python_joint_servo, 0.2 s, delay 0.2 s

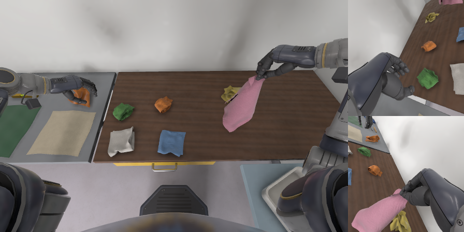R joints 60 57 -30 97 85 -101 -31, 468 -291 1141, 18 21 -96, 63 73 28, 0, tips 14 50 123, 22 50 125, 3 52 127, -13 47 122, -27 49 109. L joints 81 71 -81 79 113 -67 -63, 496 364 1000, 15 -19 -97, -61 76 -24, 36, tips 15 -21 124, 21 -72 125, 4 -72 125, -12 -72 122, -28 -74 109. Torso joints 623. Base. Head 0 57. Camera 103 0 1470, 54 0 -84, 0 -100 0
right.servo_j([1.043, 0.990, -0.530, 1.701, 1.477, -1.755, -0.541])
right.gripper.move(0.000)
right.move_thumb(0.014, 0.050, 0.123)
right.move_index(0.022, 0.050, 0.125)
right.move_middle(0.003, 0.052, 0.127)
right.move_ring(-0.013, 0.047, 0.122)
right.move_little(-0.027, 0.049, 0.109)
left.servo_j([1.410, 1.240, -1.409, 1.374, 1.978, -1.176, -1.098])
left.gripper.move(0.036)
left.move_thumb(0.015, -0.021, 0.124)
left.move_index(0.021, -0.072, 0.125)
left.move_middle(0.004, -0.072, 0.125)
left.move_ring(-0.012, -0.072, 0.122)
left.move_little(-0.028, -0.074, 0.109)
torso.move(0.623)
base.move(0.000, 0.000, 0.000)
head.move(-0.001, 1.001)

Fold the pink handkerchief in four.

right.servo_j([1.035, 1.013, -0.506, 1.730, 1.476, -1.744, -0.469])
right.move_thumb(0.020, 0.082, 0.102)
right.move_index(0.019, 0.028, 0.114)
right.move_middle(0.005, 0.037, 0.119)
left.move_index(0.021, -0.071, 0.125)
left.move_ring(-0.012, -0.073, 0.122)
left.move_little(-0.027, -0.074, 0.109)
